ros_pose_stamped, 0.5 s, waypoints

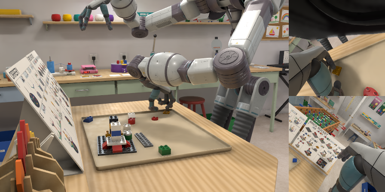R 650 -300 427, 0 0 -100, 100 0 0, 119, tips 21 -14 152, 30 130 154, 6 130 155. L 428 -4 22, 0 0 -100, 100 6 0, 25, tips 24 -27 133, 25 -89 135, 8 -54 93. Camera 1064 1140 390, -42 -88 -22, -90 43 -1
right_pose: {position: {x: 0.6502, y: -0.3004, z: 0.4274}, orientation: {x: 0.707, y: 0.708, z: -0.001, w: 0.001}}
right_gripper: {position: 0.1190}
right_thumb: {thumb_x: 0.0213, thumb_y: -0.0136, thumb_z: 0.1519}
right_index: {index_x: 0.0299, index_y: 0.1296, index_z: 0.1536}
right_middle: {middle_x: 0.0057, middle_y: 0.1303, middle_z: 0.1545}
left_pose: {position: {x: 0.4280, y: -0.0042, z: 0.0219}, orientation: {x: -0.685, y: -0.728, z: -0.001, w: 0.001}}
left_gripper: {position: 0.0247}
left_thumb: {thumb_x: 0.0239, thumb_y: -0.0268, thumb_z: 0.1331}
left_index: {index_x: 0.0247, index_y: -0.0895, index_z: 0.1353}
left_middle: {middle_x: 0.0082, middle_y: -0.0544, middle_z: 0.0928}

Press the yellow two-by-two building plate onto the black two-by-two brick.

right_pose: {position: {x: 0.6502, y: -0.3003, z: 0.4273}, orientation: {x: 0.707, y: 0.708, z: -0.001, w: 0.001}}
right_thumb: {thumb_x: 0.0212, thumb_y: -0.0135, thumb_z: 0.1519}
right_index: {index_x: 0.0300, index_y: 0.1295, index_z: 0.1536}
right_middle: {middle_x: 0.0057, middle_y: 0.1302, middle_z: 0.1545}
left_pose: {position: {x: 0.4286, y: -0.0036, z: 0.0116}, orientation: {x: -0.685, y: -0.729, z: -0.001, w: 0.001}}
left_thumb: {thumb_x: 0.0239, thumb_y: -0.0268, thumb_z: 0.1330}
left_index: {index_x: 0.0246, index_y: -0.0893, index_z: 0.1352}
left_middle: {middle_x: 0.0082, middle_y: -0.0551, middle_z: 0.0928}
